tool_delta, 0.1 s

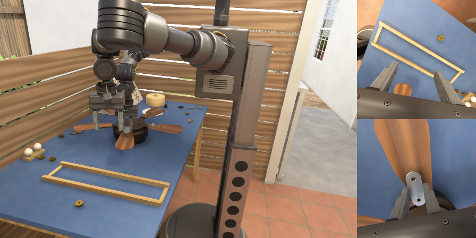R -232 537 1121, 0 100 0, -100 0 -7, 26. L -226 370 778, 0 100 0, -100 0 -6, 70. Base. Camera 1436, 2 39 92, 100 -6 0

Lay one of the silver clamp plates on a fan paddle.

R500500515500500500489 L500500500 B500500500
